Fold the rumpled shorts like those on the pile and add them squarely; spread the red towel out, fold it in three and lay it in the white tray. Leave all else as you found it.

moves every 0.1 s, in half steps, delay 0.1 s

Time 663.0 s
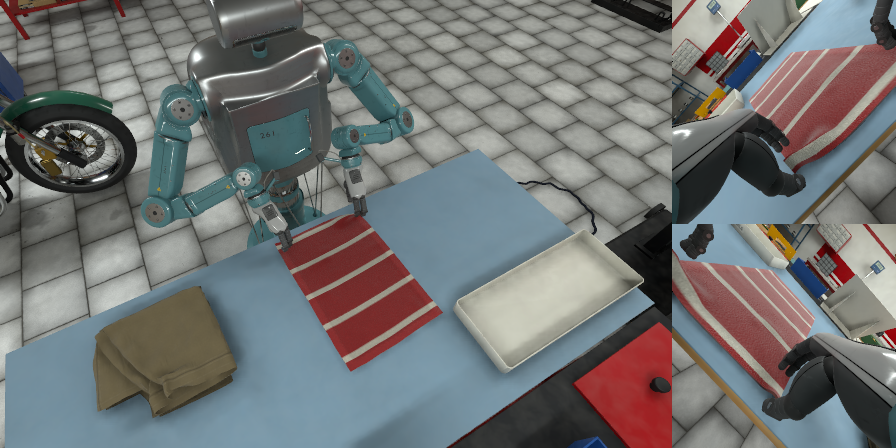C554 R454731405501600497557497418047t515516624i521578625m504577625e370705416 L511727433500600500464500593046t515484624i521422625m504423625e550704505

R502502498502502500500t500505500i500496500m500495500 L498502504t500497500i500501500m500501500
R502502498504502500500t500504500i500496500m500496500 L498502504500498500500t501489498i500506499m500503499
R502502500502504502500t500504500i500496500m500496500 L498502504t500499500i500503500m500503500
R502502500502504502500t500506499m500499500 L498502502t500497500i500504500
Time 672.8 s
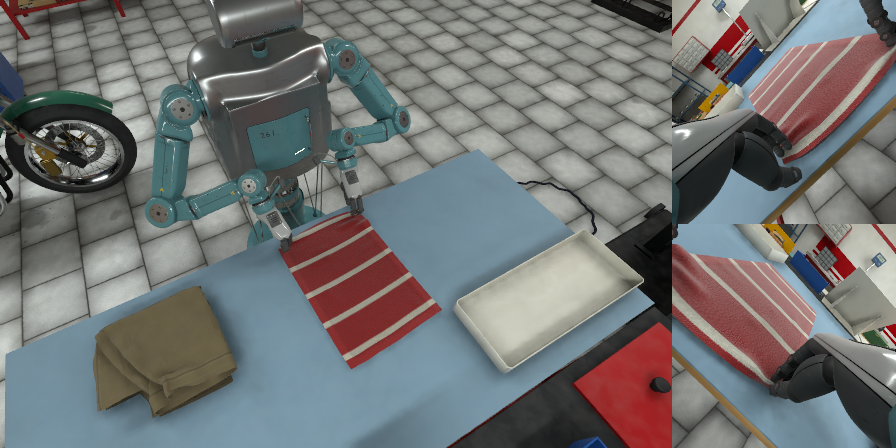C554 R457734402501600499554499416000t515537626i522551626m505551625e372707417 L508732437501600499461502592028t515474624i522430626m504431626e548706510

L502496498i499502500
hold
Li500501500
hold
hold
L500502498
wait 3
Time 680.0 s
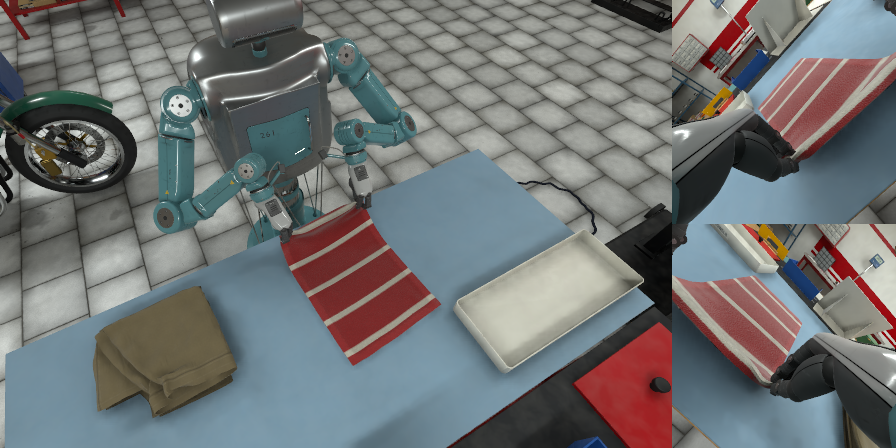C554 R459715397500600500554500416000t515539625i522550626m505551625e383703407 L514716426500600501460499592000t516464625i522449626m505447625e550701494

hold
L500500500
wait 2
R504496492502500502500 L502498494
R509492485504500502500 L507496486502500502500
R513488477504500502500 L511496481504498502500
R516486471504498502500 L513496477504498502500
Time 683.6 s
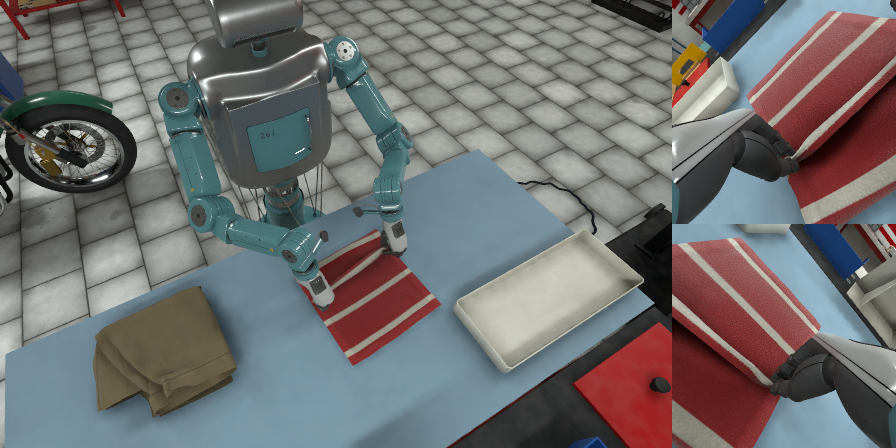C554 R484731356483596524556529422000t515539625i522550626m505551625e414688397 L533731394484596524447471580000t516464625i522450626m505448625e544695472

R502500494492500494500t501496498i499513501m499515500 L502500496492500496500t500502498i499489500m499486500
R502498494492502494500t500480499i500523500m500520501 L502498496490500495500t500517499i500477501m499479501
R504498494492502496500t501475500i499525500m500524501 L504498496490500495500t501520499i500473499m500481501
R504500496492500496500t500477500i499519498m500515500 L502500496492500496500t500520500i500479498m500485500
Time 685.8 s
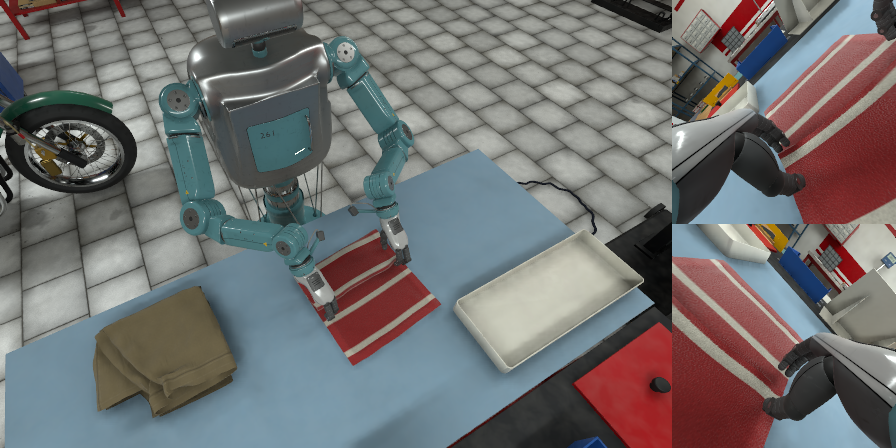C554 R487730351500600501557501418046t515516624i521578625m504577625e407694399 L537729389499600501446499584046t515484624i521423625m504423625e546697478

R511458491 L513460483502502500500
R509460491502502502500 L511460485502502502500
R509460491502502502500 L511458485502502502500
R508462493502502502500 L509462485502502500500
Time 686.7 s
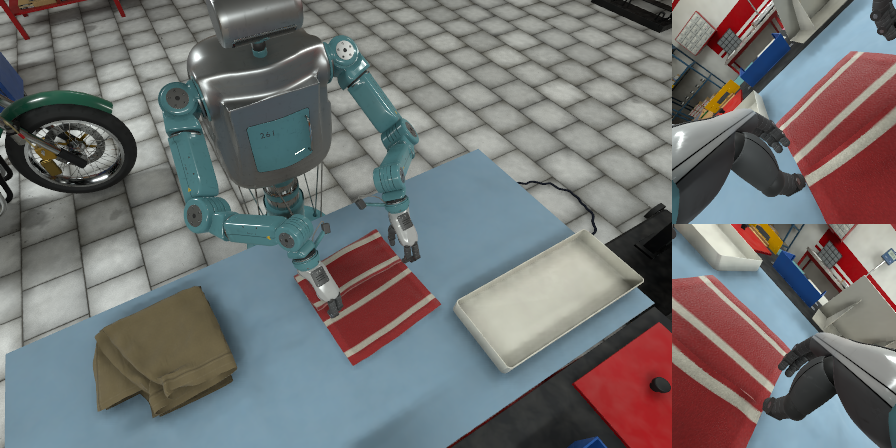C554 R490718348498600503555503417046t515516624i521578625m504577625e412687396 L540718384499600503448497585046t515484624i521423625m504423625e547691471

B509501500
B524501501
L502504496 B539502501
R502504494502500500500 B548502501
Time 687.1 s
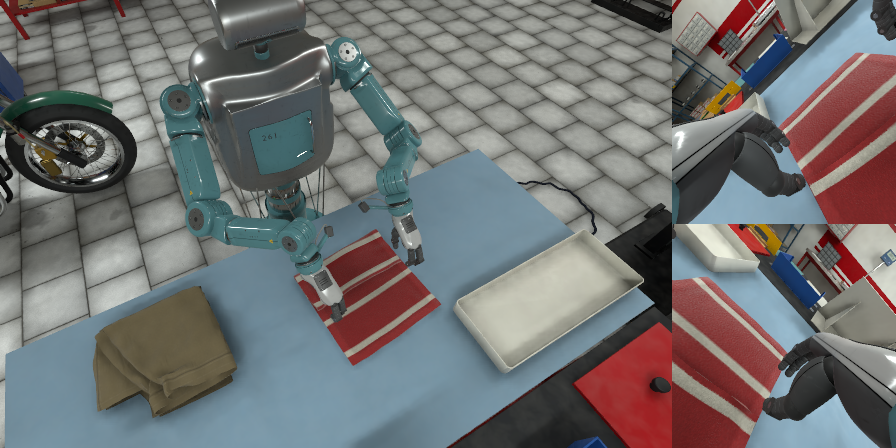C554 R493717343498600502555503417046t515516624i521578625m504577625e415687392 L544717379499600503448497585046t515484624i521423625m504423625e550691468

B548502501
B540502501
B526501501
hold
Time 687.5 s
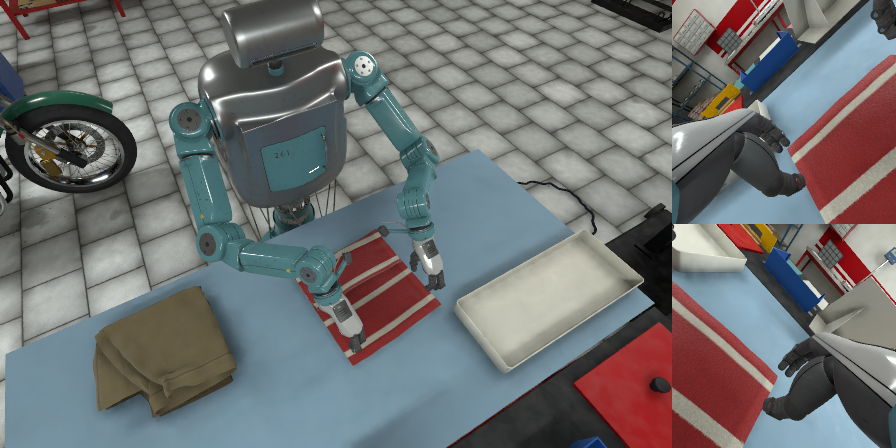C554 R504718325498600503555504417046t515516624i521578625m504577625e426687372 L554718361498600503448496585046t515484624i521423625m504423625e561691448

hold
hold
hold
hold
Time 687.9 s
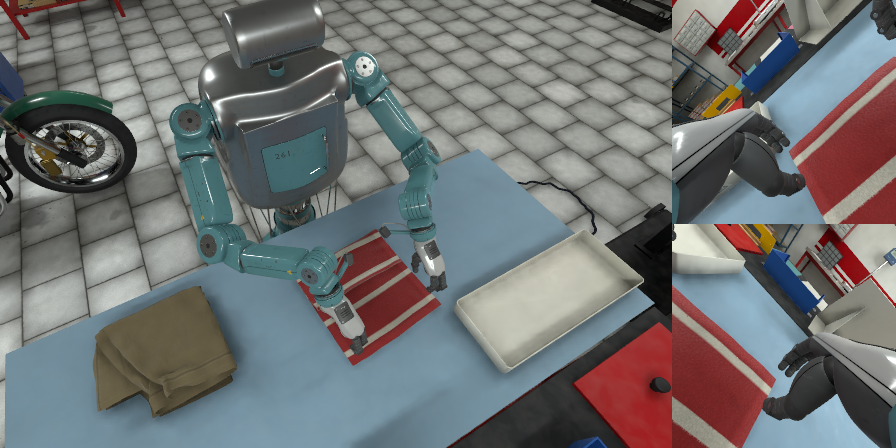C554 R504718326498600503556504417046t515516624i521578625m504577625e426687372 L554718362499600503448497585046t515484624i521423625m504423625e560691449

hold
hold
hold
R504504494 L505504490
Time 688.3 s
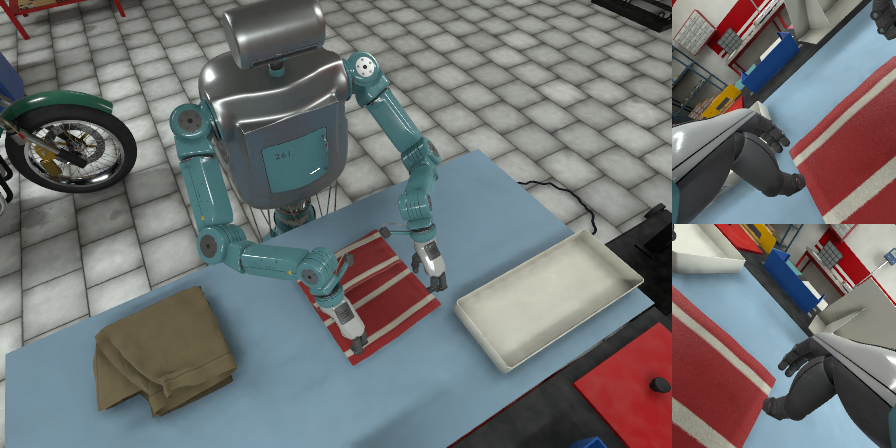C554 R504718325498600503555504417046t515516624i521578625m504577625e426687372 L554718362499600503448497585046t515484624i521423625m504423625e560691449

R509508487500502500500 L511508481
R515514481500504500500 L516512471
R517518479500504500500 L518518467500498500500
R517524479500504500500 L516524467
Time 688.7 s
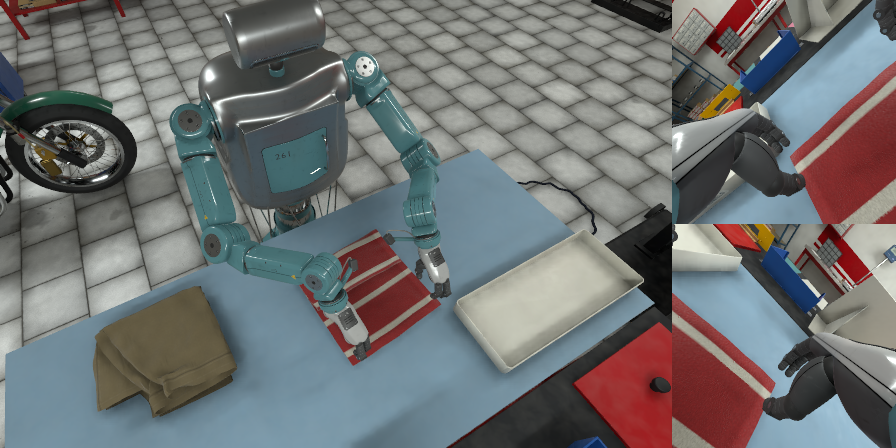C554 R506720322498600503554504416046t515516624i521578625m504577625e429686372 L557720357498600503448496585046t515484624i521423625m504423625e560690447

R515530481500504500500 L516530471
R513534485498504500500 L511534477
R509536489498504500500 L509536485498498500500
R504538492 L504538492
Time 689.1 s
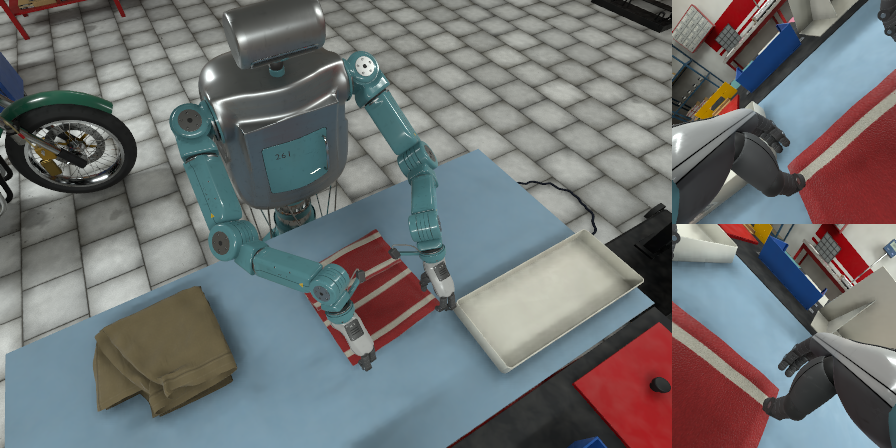C554 R509726319498600503551504414046t515516624i521578625m504577625e434685374 L560726352498600503447496585046t515484624i521423625m504423625e557689443

R504538496 L502538496
R502532498 L502532498500500500500
R500524500 L500524498
R500514500 L500514500
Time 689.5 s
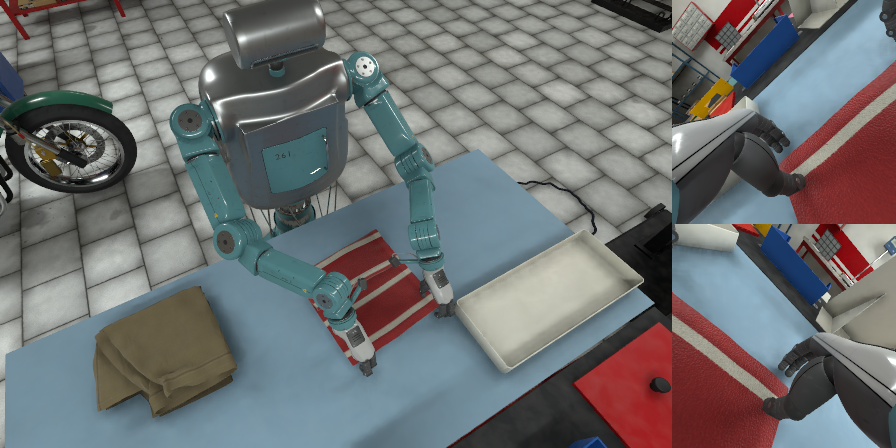C554 R510734318498600503551504414046t515516624i521578625m504577625e436686375 L560734351498600503446496584046t515484624i521423625m504423625e555691443

L500506500
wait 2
Rt500505500i500496500m500495500 L500502502t500494500i500505500m500505500
R500504502 L498504502
R498504504i500496500m500495500 L498504502i500505500m500505500
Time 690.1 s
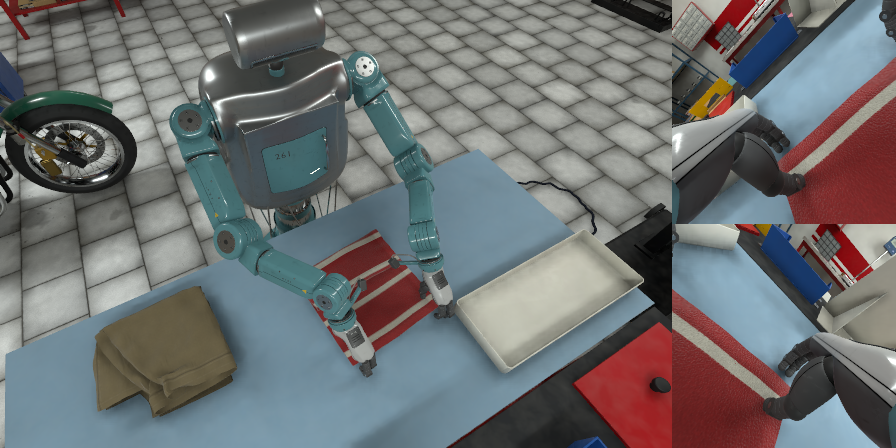C554 R510735318498600503551503414043t515518624i521576625m504575625e436686376 L560735351498600503446497584042t515482624i521425625m504425625e554692443

Rt500504500i500496500m500495500 L498504502t500496500i500505500m500505500
R498504502t500504500i500496500m500495500 L498504504t500496500i500505500m500505500
R498504502i500496500m500495500 Li500505500m500505500
R498504502t500504500i500496500m500495500 L500504504t500496500i500505500m500505500
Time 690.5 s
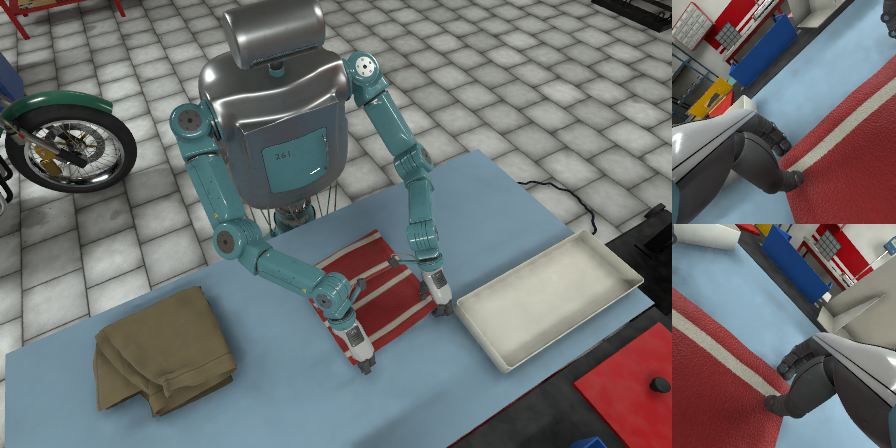C554 R509735319498600503551504414034t514521624i521571625m504569625e435687376 L559735351498600503446497584032t515478624i521431625m504431625e554692443

R498506502t501504500i500496500m500495500 Lt500496500i500505500m500505500
R498506502t501504500i500496500m500495500 L500504502t500496500i500505500m500505500
R498506502t501505500i500496500m500495500 L500506502t500496500i500505500m500505500
R498506502i500496500m500495500 L500506502t500495500i500505500m500505500
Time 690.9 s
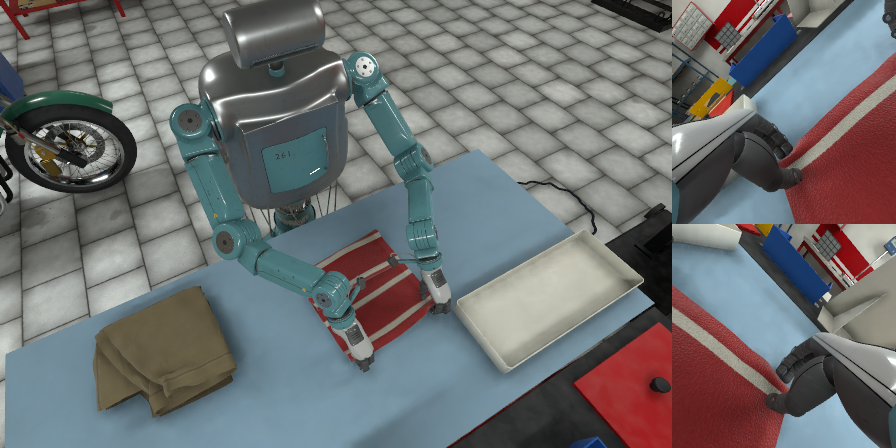C554 R509735319498600503551504414026t515524624i521566625m504563625e435687376 L559735352498600503446497584023t515475624i521436626m504437625e554692444

R498506502t501505500i500496500m500495500 L500506504i500506500m500505500
R498506502t501505500i500496500m500495500 L500506504t501495500i500506500m500505500
R498508502t501505500i500496500m500495500 L500506502t500494500i500506500m500505500
Rt501506500i500496500m500495500 L500506502t500494500i500506500m500506500
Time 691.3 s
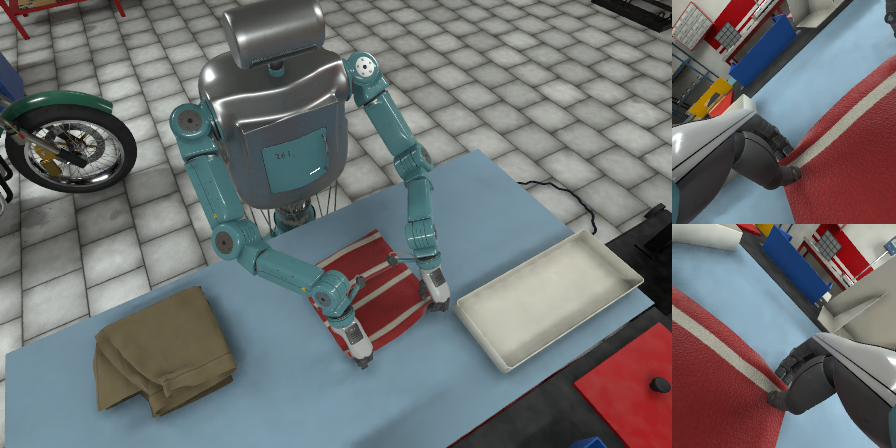C554 R509734320498600503551504414017t515527624i521562625m504557626e434688376 L559735352498600503446497584014t515472625i521443626m504443626e555693444

R496508502t501506500i500496500m500494500 L500508502t500494500i500506500m500506500
Rt501506500i500496500m500494500 L500508504t501493500i500507499m500506500
R496510502t500507499i500496500m500494499 Lt501497499i500507498m500506499
Rt500502499i500495500m500494499 L500510504t501492498i500507498m500503499
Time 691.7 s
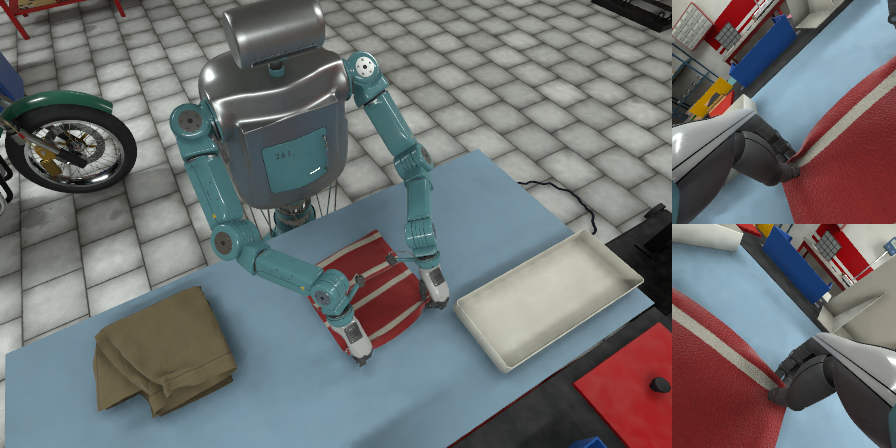C554 R509734320498600503551503414009t515531625i521558625m504552626e434688376 L558734353498600503446497584006t514469625i521447626m504448626e555693445

Ri500495500 Lt502480494i498513495m500507497
R498510500i500495500 Lt504470489i497519492m501509495
R498510502502500500500i500494499 Lt504468487i497521490m501511494
Ri500494499 Lt505468487
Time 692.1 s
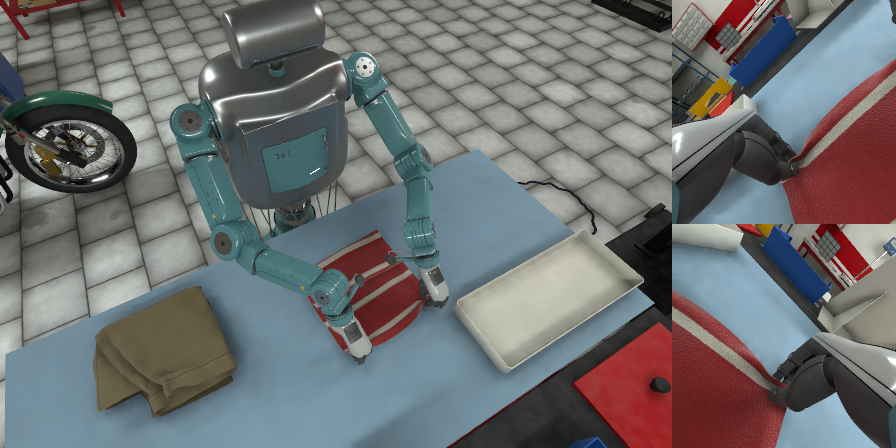C554 R508734321498600503551503414005t515531624i521553626m504548626e433689376 L558734353498600502446497584002t514467625i521451625m504450626e555693445

Rt501506499m500497498 Lt505467486i497520490
Rt502517495i498490495m500493496 Lm502511494
Rt503528490i498483491m501490494
Rt504531488i498482491m501489494
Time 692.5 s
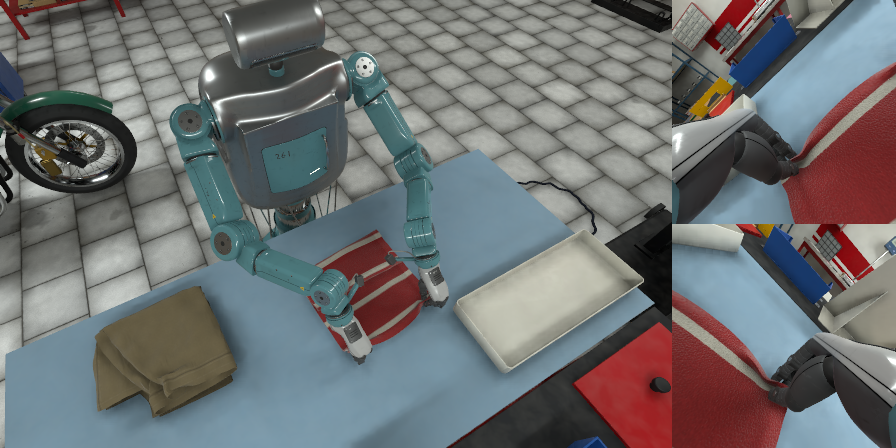C554 R508735321498600503551504414003t514531624i521550626m504548626e433689376 L558734353498600502446497584001t514466625i521451625m504450626e555693445

hold
hold
Ri499482491
R496508498 L502508502
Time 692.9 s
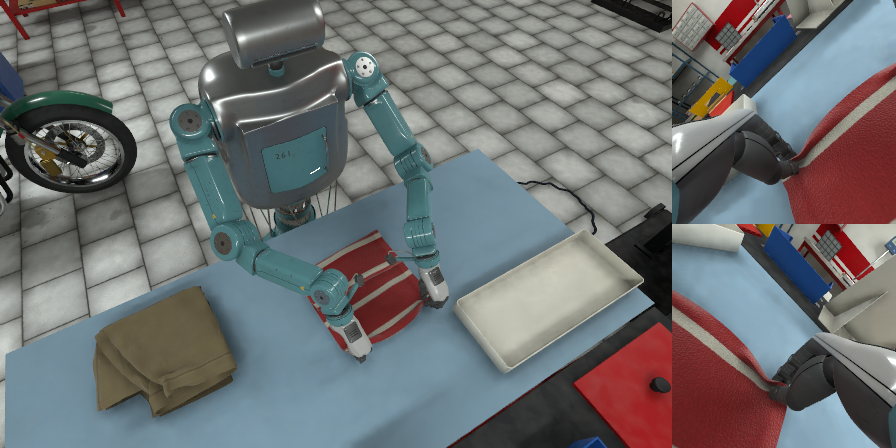C554 R508735321498600504551504414001t514533624i520550625m507548626e433689376 L558734353498600502446497584001t515466625i521451625m508451626e555693445

R496502500498500500500 L500502504
R494492502496500498500i498482491 L498494508500500498500
R490482505496500498500 L497482512498500496500
R487472509494498498500 L495472512496500496500
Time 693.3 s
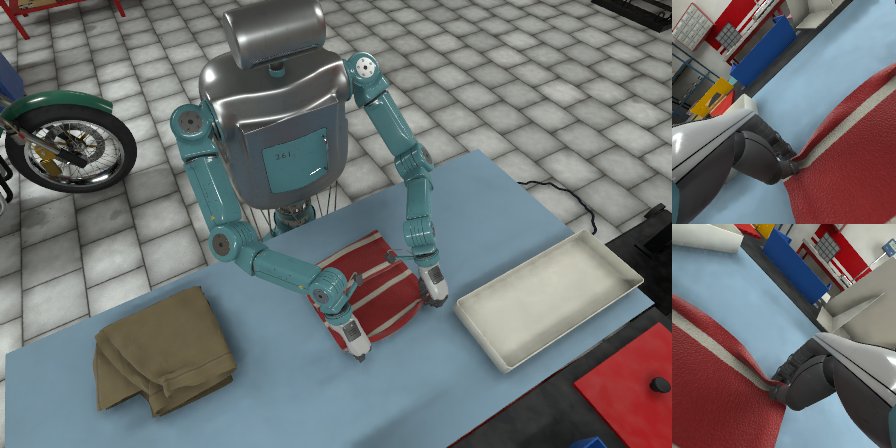C554 R508733321499600502551502414001t515533624i521549625m507548626e432690376 L558734354499600503446497584001t515466625i521451625m508450626e555693446

R487466513494498498500 L493466516496500498500
R487466515 L489466519496500498500
R485466517498500498500 L487466521e515498513
R485468521498498498500 L487468523498500498500e515496513
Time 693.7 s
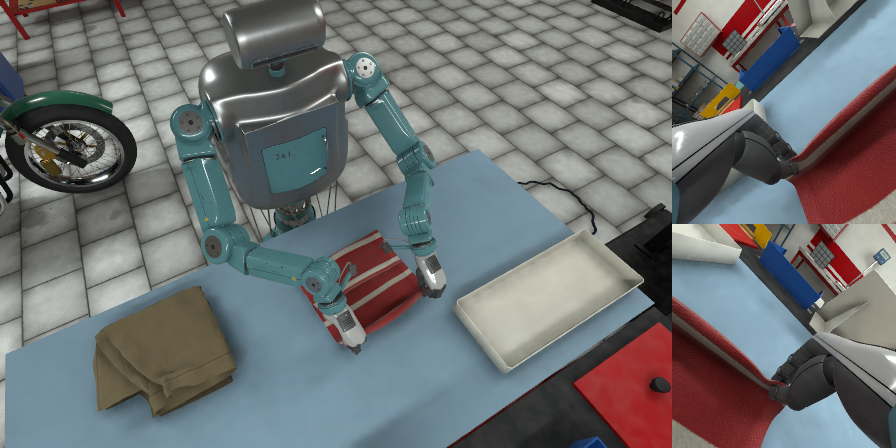C554 R505726324501600499552499415001t515533624i521549625m507548626e427691375 L556726358501600499446501584001t515466625i521451625m508450626e557694448

R482470525496498500500 L486470525498500498500
R482470527 L482472527498500498500
R482474527498500498500e476502496 L482474527498500498500
R484478525 L485478523498500500500
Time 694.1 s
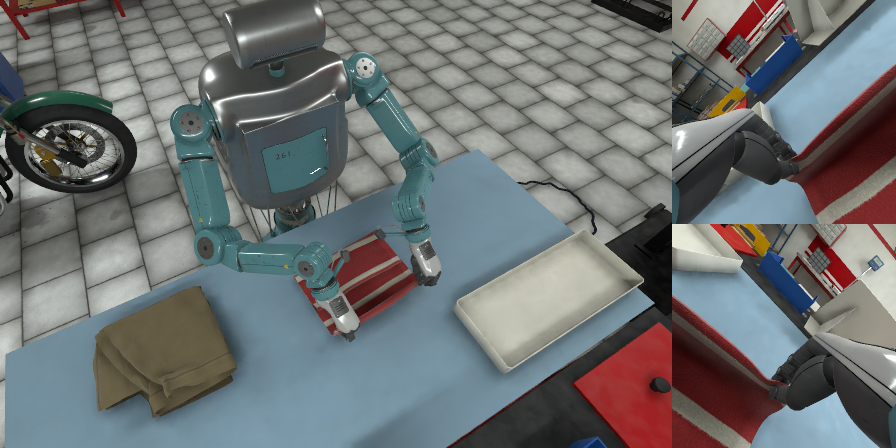C554 R502720329502600496553496415001t515533624i521549625m507549626e422693375 L552720363503600498446503584001t515466625i521451625m508450626e560694451

R487484521498498500500 L487484519498500500500
R491490517 L489488517
R493494510500500500500 L493494510
hold
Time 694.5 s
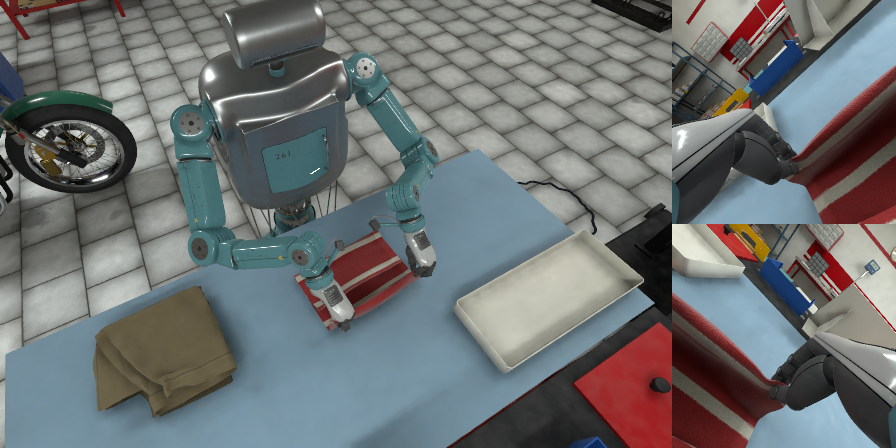C554 R499717334503600495553494416001t515533624i521550625m507549626e418693375 L550716367503600496446505584001t515466625i521451625m508450626e561695453

hold
L500500500
hold
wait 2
R498496508 L496496506498500498500
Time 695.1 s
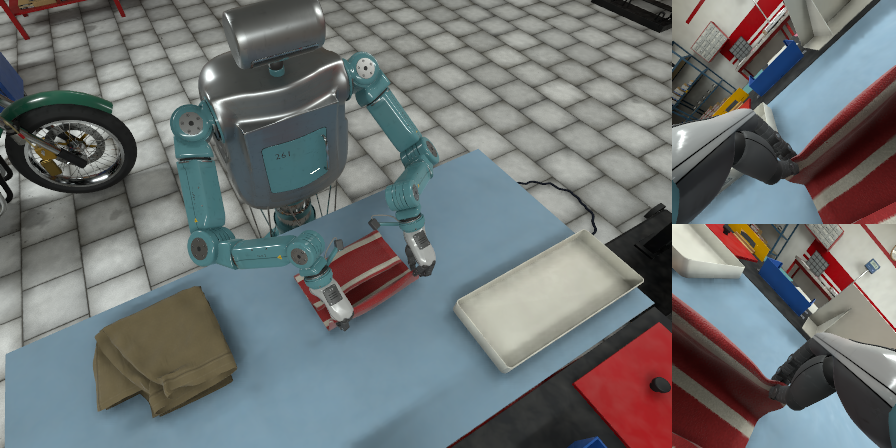C554 R499716334503600496553495415001t515533624i521550625m507549626e418693375 L550716367503600497446504584001t515466625i521451625m508450626e561695454

R493492516498498498500 L491492513
R487488523496498498500 L487488523496502498500
R482488527496498498500 L482486529496502498500
R480488533496498498500 L478486533496502498500
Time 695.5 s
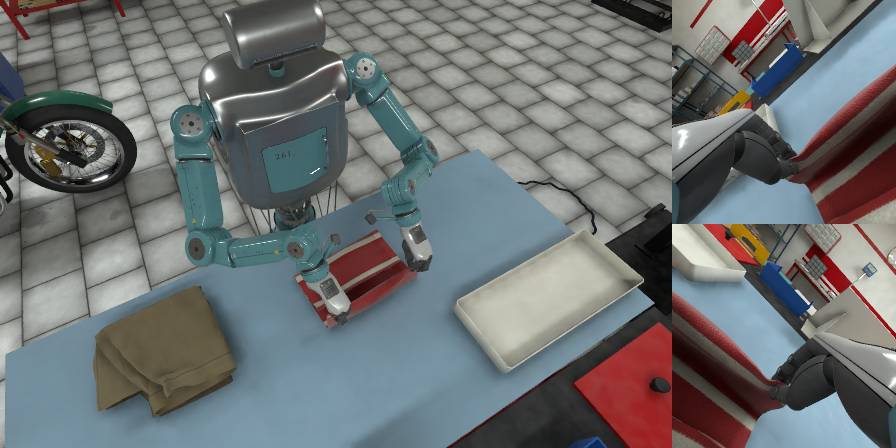C554 R496714338504600493554492416001t515533624i521550625m507549626e414695376 L547714371504600494447508584001t515466625i521451625m508450626e561696456

R478488537496498498500 L478488535494502498500
R478492539496498498500 L476492537494502498500
R478496537496498498500 L476496537496500498500
R478502537494498498500 L476500537494502498500
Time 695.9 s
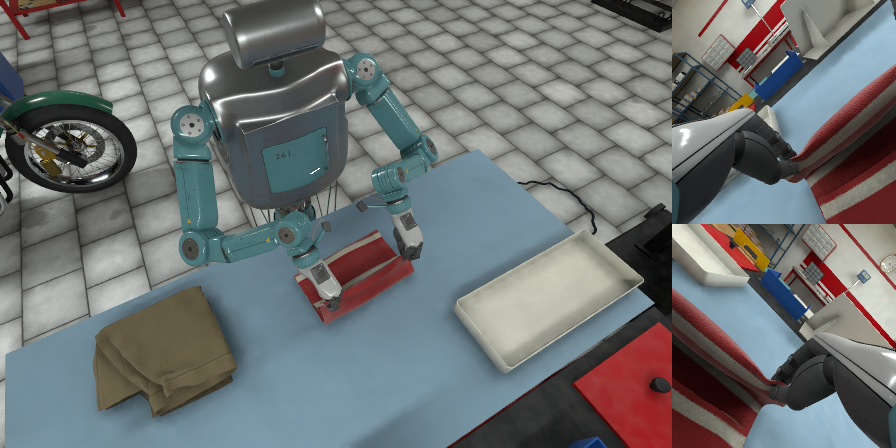C554 R492712345506599491555489417001t515533624i521550625m507549626e410697377 L543712378506599490448511585001t515466625i521451625m508450626e562698460

R476506537494498498500 L476506537494502496500
R476510539494498496500 L476510537494502496500e504510528
R476514537494498496500 L476514537494504496500
R478516537496498496500e465512516 L478516537494504498500
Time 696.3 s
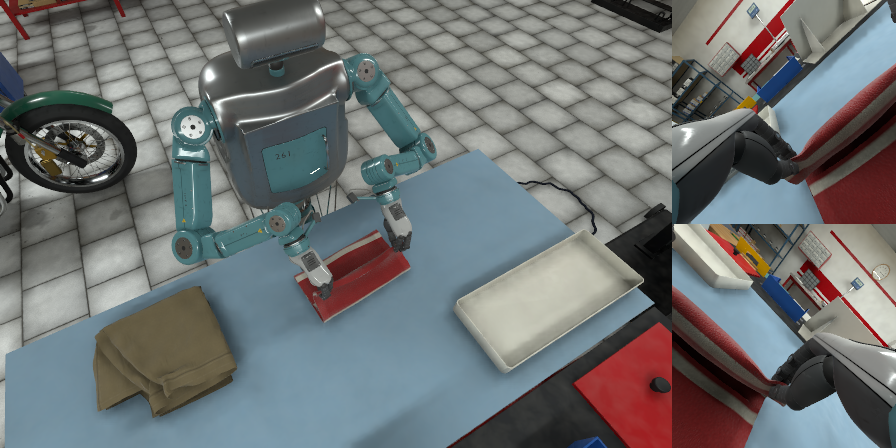C554 R487714353509599486556483418001t515533624i521550625m507549626e403700381 L538713385509599485450517585001t515466625i521450625m508450626e562700465

R478518535496498498500e465510516 L478518537494502498500
R478520535494498498500e465512520 L478520533496502498500
R478522533494498496500 L478522531496504496500
R480526531 L480526531496504496500
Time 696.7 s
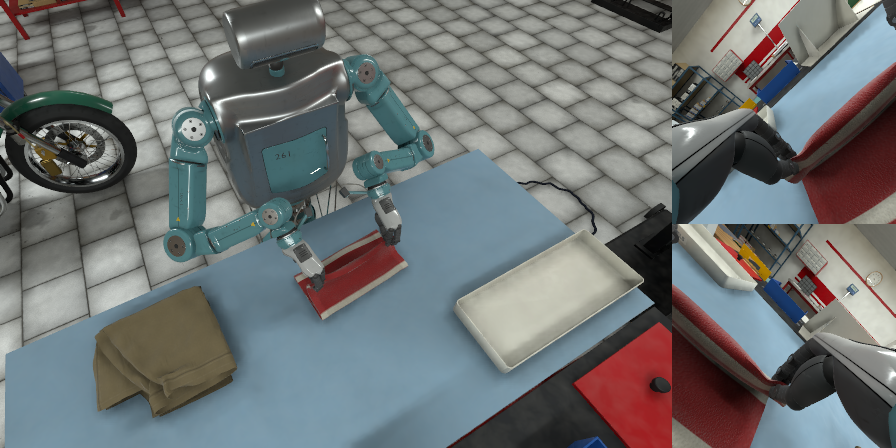C554 R483717360512598482556479420001t515533624i521550625m507549626e396703385 L533717392510598482452521585001t515466625i521450625m508450626e562703472

R482528531496498498500 L482528531494504498500
R482530529494498498500 L482530529494504498500
R482532529 L484532527496504498500
R483532523496500498500 L485530523496502498500
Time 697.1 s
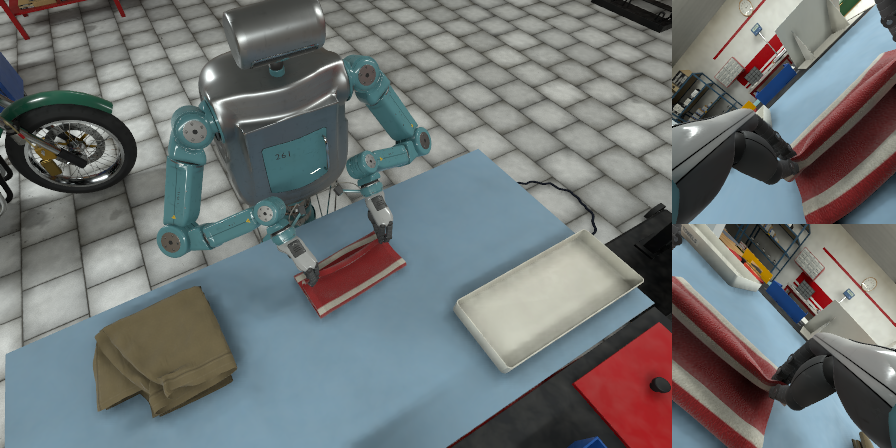C554 R478724367514597479557475422001t515533624i521550625m507549626e387706392 L529724399512597477455526586001t515466625i521450625m508450626e561706482

R487528519 L487530519
R491524515498500498500 L489524515498500500500
R493518510 L493518510498500500500
R496510506 L498510506
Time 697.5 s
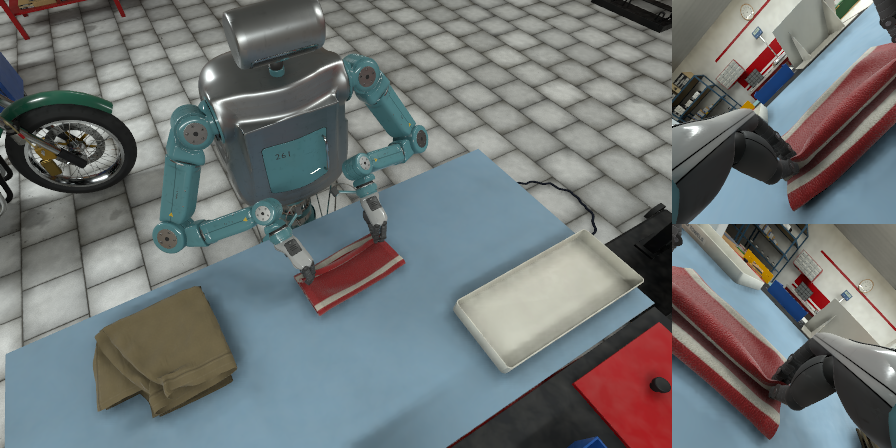C554 R476729370516596478556473422001t515533624i521550625m507549626e384707395 L526729402512596476456527585001t515466625i521450626m508450626e560707486

R498504502 L498504502
hold
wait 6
R498500502t503525490i498485493m498491494 L498500502t503473489i498517492m497509495
R498500504t501507497i500503499m498506498 L498500504502500500500t501491497i499499499m496495499
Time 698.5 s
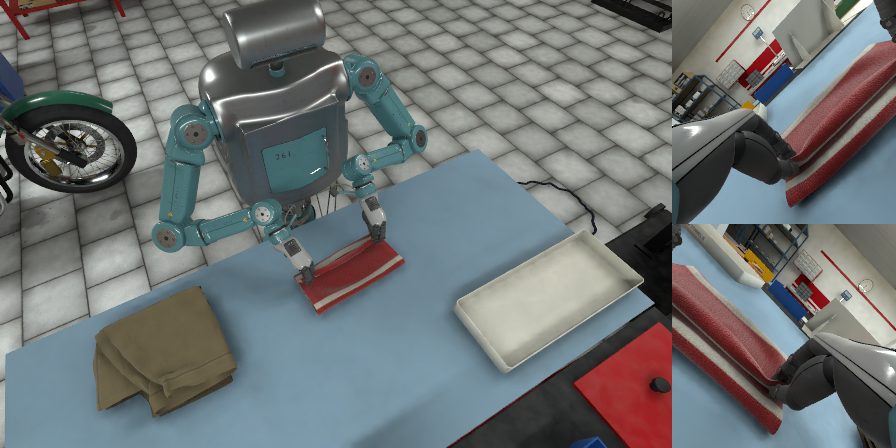C554 R476730370516596478556473422001t515533624i521550625m507549626e383707396 L526730403512596475456528585001t515466625i521450626m508450626e559707487

R498500504502502502500t500486501i500521501m498522500 L496500504t500514500i500477502m497477501
R498500504t500478501i499526501m499530501 L498498504502498502500t501522500i501471499m499475500
R498498504502500502500t500475501i498524500m499523500 L498498504504498502500t501526500i501468499m498479499
R498500506504500502500t500487500i499516499m500514499 L498500504t500514499i500485498m499486498e502498492
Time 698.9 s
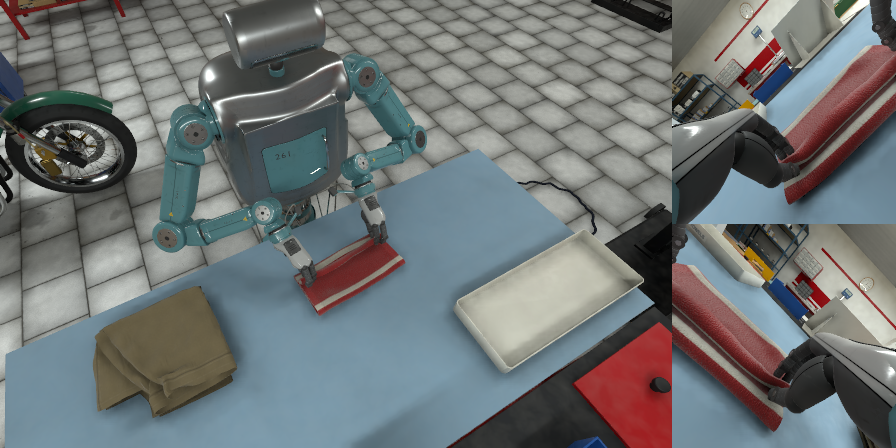C554 R475730371515597479556474421036t515520625i522570626m504572627e383708396 L525730404512597477455526585035t515479625i521428626m505429626e559708487

R498500504t500496499i500507499 L496500504502498500500t500504499i500496499m499493499
R498500504502502500500 L498500504502498500500t500499500
R498498504502502500500t500501500 L498498504502500502500i500502500
R498498504502500502500 L498500504504500502500
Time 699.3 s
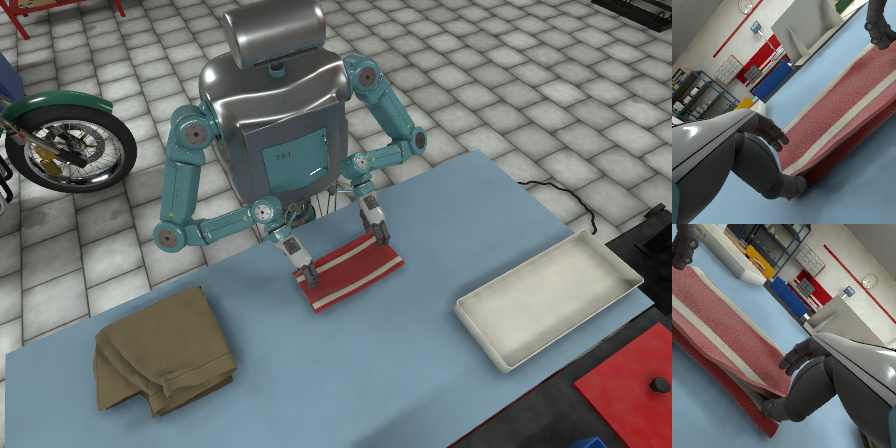C554 R475730372514597480555476420052t515513624i521580625m504581626e383708397 L525730405511597479454524585052t515487624i521419625m504420625e559708486

R498500504502500502500 L498500504
R498500504502502502500 L496498504502498500500
R498500506 L496498504502498502500
R498498506502500502500 L496500504
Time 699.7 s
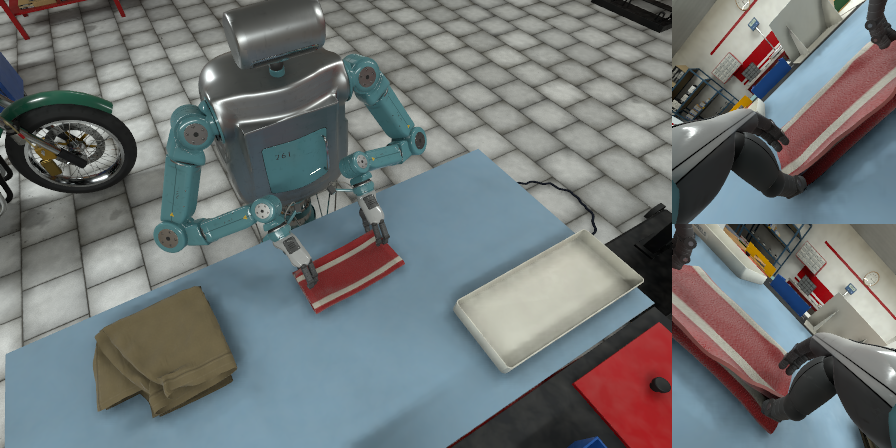C554 R474730373512598482555478420052t515514624i521580625m504581626e384708397 L524729406511598481453522586052t515487624i521420625m504420625e558708485

R498500504504500502500e500496494 L498500504504500502500
R498500504e500496494 L498500504
R498500504502502500500 L498498502502498500500
R498500504502502502500 L496500504502498500500
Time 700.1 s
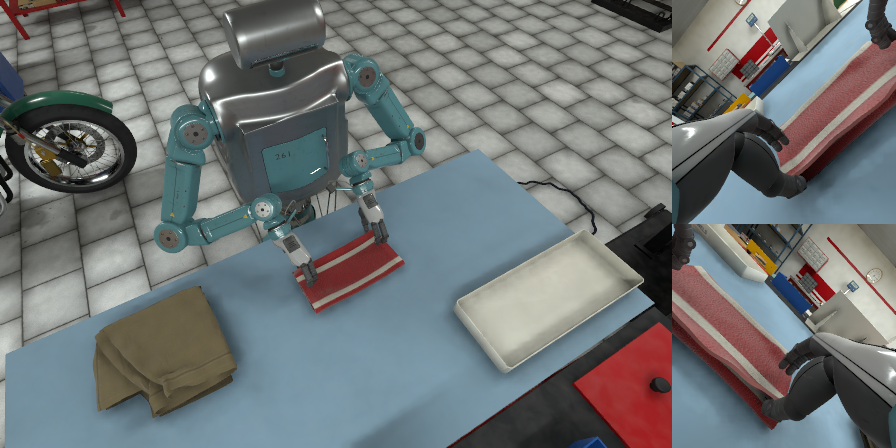C554 R474730374511598483555480419052t515514624i521580625m504581626e384708396 L523729406509598483453520586052t515487624i521420625m504420625e558708485

R498500504504502502500 L496500504
R498500504 L498500504504500502500
hold
hold
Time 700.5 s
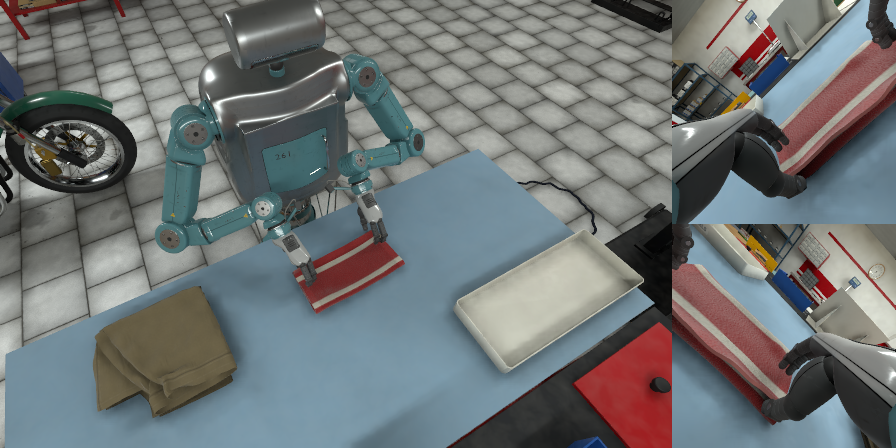C554 R473729375510598485554482418052t515514624i521580625m504581626e385708396 L523729407509598485452517586052t515487624i521420625m504420625e557709484

hold
R500502506 L498502502
R497504512500502500500 L498506502
R497504512 L498508502
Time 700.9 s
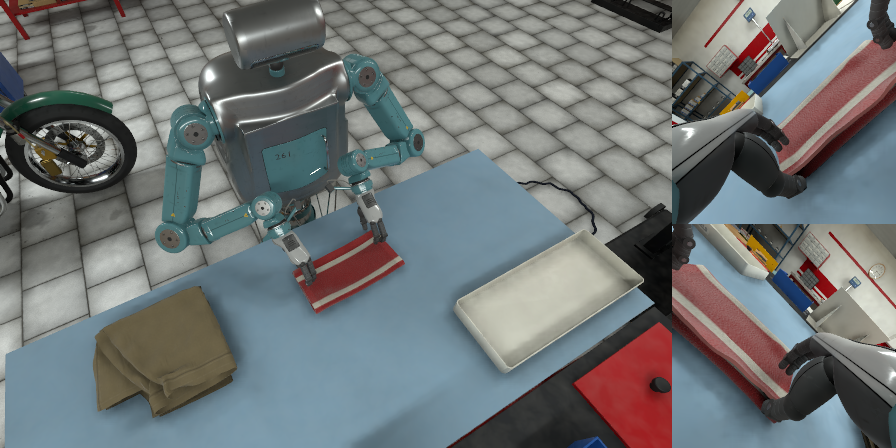C554 R473730376510598485554482418052t515514624i521580625m504581626e385708396 L522729407508598485452517586052t515487624i521420625m504420625e557709485

R499506508500502500500 L500508500
R500510504 L500510500
R500512500 L500512500
R498512500 L500512500
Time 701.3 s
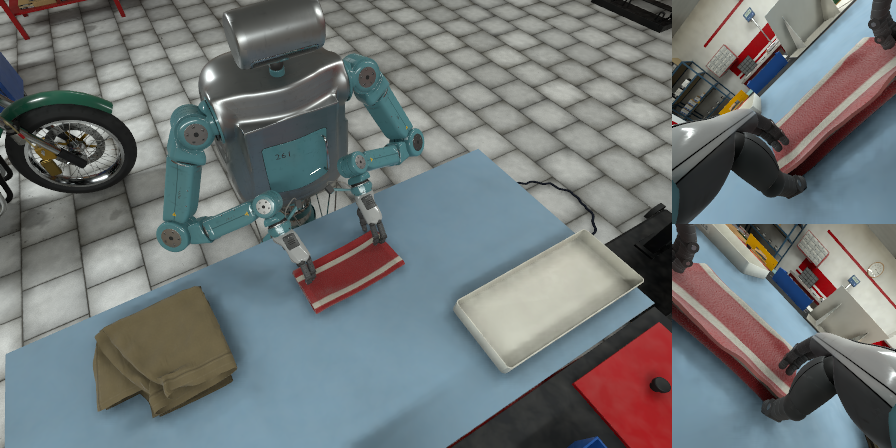C554 R473731377510598485553482417052t515514624i521580625m504581626e384709398 L522731408508599485452517586052t515487624i521420625m504420625e557709485

R500512500 L500512498
R500508500 L500508500500498500500
R500504500 L500504500
Rm500499500
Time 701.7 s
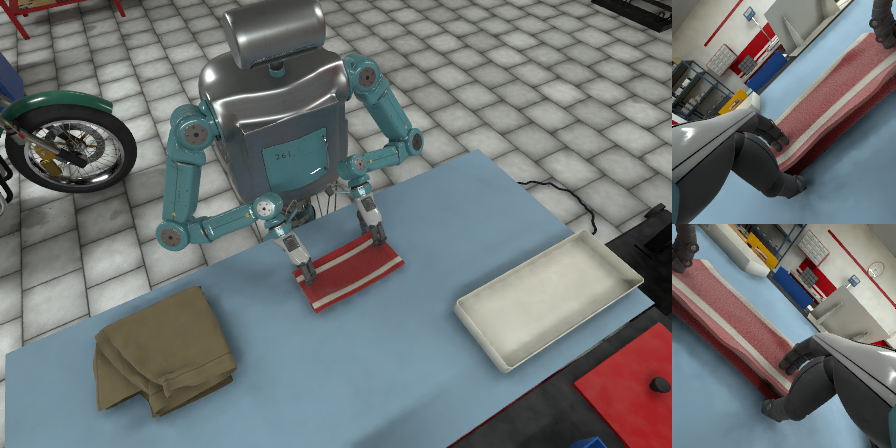C554 R473733377510598485553482417052t515514624i521580625m504581626e384709399 L522733407509598485451517585052t515487624i521420625m504420625e556709486

hold
R500502498502500502500t500503500i500497500m500497500 Lt500497500i500503500m500502500
R500504496504500502500t500505500i500495500m500495500 L502502498502500500500t500495500i500505500m500505500
R502506496506500504500m500495500 L504504496506502502500
R502506494508500506500t500504500i500495500m500495500 L504506494508502504500t500496500i500505500m500504500
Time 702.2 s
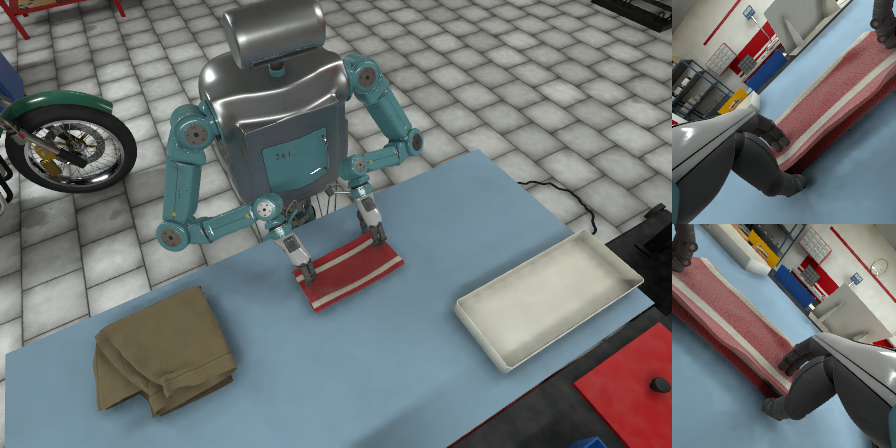C554 R473734377508599487554485417045t515517624i521577625m504577626e385709398 L523734407508599487451515586045t515483624i521423625m504423625e557709486

R502508494508502506500t500504500i500495500m500495500 L504506494508500504500t500496500i500504500m500504500
R500508496506502502500t500504500i500495500m500495500 L502506496506500502500i500504500m500504500
R500506500504500502500t500504500i500495500m500495500 Lt500496500i500504500m500504500
Rt500504500i500495500m500495500 Lt500496500i500504500m500504501
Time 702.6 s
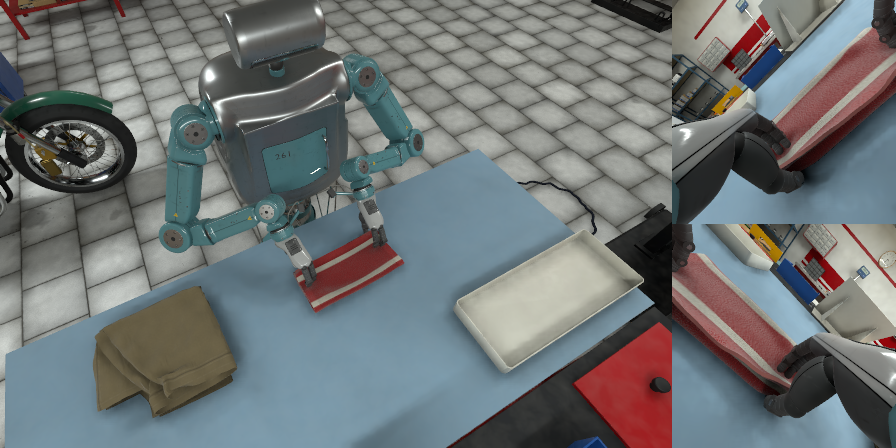C554 R473734376506599491553489416037t515521625i521572625m504573625e387709397 L523734406506599490451512587037t515480624i521427625m504427625e557709484

Rt500504500i500495500m500495500 Lt500496500i500504500
R498508502t500505500i500495500m500495500 Lt500496500i500504500m500504500
Rt500505500i500494500m500495500 Lt500496500i500505500m500505500
Rt500505500i500494500m500495500 Lt500495500m500505500
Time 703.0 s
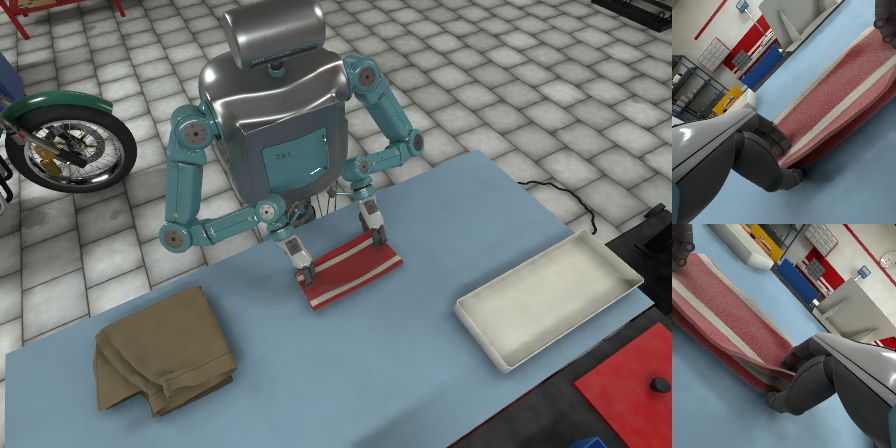C554 R473734376506599491553489416029t516525625i521569626m504569625e387709397 L523734406506599490451512587032t515476624i521429625m504429625e557709484

Rt499505500i500494500m500495500 Lt500495500i500505500m500505500
R498508502t499505499i500493499m500495500 Lt500495500i500505500m500505500
Rt499505499i500493499m500495500 Lt500495500i500505500m500505500
Rt500505499i500493499m500495500 Lt499495500i500506500m500505500
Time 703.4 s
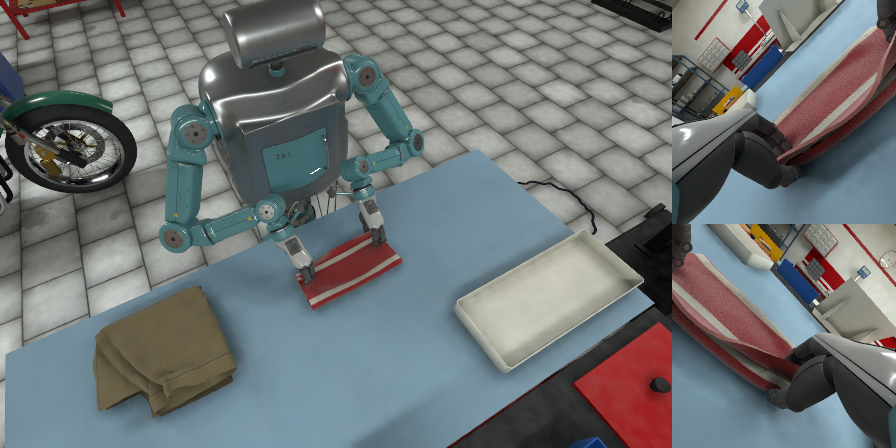C554 R473733376506599491553489416019t515530624i522563626m505564625e387709397 L523734406506599490451512587022t516471625i521434626m505434625e557709484

R498510500t500504500i500494500m500495500 Lt499495500i500506500m500505500
Rt500504500i499499500m500495500 L500508500t499495500i500507500m500505500
R500512498500500500500t500505500m499500500 Lt500495500i500507500m500506500
R500512498t501508498i499493498m500497499 L502510498t500494499i500508499m500506499
